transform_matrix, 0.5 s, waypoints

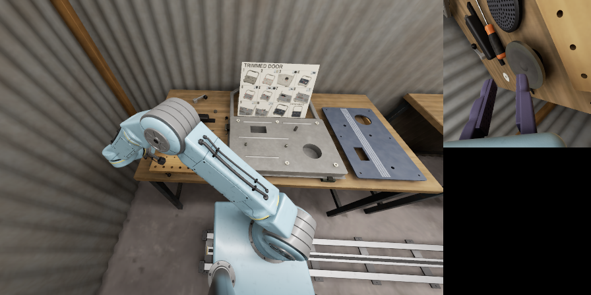R 420 465 104, 66 -38 -65, -56 32 -76, 26. Base. Head 0 55. Camera 12 185 664, 57 0 -82, 0 -100 0
matrix: -0.495 -0.562 0.663 0.420 -0.869 0.317 -0.380 0.465 0.003 -0.764 -0.645 0.104; gripper: 0.026
base: 0.000 0.000 0.000
head: 0.000 0.961

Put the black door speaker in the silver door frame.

matrix: -0.495 -0.562 0.663 0.448 -0.869 0.317 -0.380 0.499 0.004 -0.764 -0.645 0.043
